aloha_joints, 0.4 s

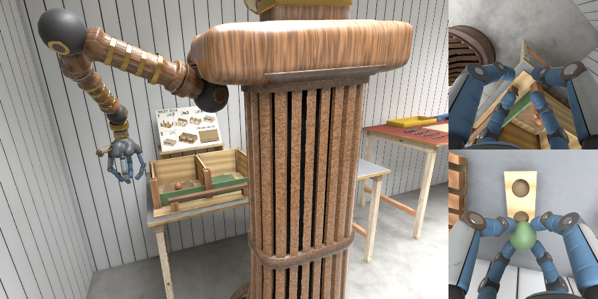R joints 31 79 -103 57 88 -73 -33, 851 -288 113, 0 0 -100, 49 87 0, 40, tips 0 -30 178, 30 0 178, 0 29 179, -30 0 178. L joints 107 118 -118 133 95 -51 -79, 323 583 269, 0 0 -100, 11 99 0, 44, tips 0 32 179, 31 0 179, 0 -32 179, -31 0 179. Torso joints 395. Base. Camera -782 474 683, 91 -28 -30, -31 -95 -7
[1.868, 2.068, -2.056, 2.322, 1.655, -0.896, -1.380, 0.22, 0.000, 0.032, 0.179, 0.031, 0.000, 0.179, 0.000, -0.032, 0.179, -0.031, 0.000, 0.179, 0.541, 1.382, -1.798, 0.990, 1.528, -1.275, -0.584, 0.20, 0.000, -0.030, 0.178, 0.030, 0.000, 0.178, 0.000, 0.029, 0.179, -0.030, 0.000, 0.178, 0.395, 0.000, 0.000, 0.000]

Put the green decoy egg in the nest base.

[1.869, 2.069, -2.056, 2.322, 1.656, -0.896, -1.380, 0.22, 0.000, 0.031, 0.179, 0.031, 0.000, 0.179, 0.000, -0.031, 0.179, -0.031, 0.000, 0.179, 0.593, 1.442, -1.790, 1.122, 1.545, -1.318, -0.515, 0.13, 0.000, -0.026, 0.176, 0.024, 0.001, 0.176, 0.000, 0.021, 0.175, -0.023, 0.001, 0.176, 0.394, 0.000, 0.000, 0.000]
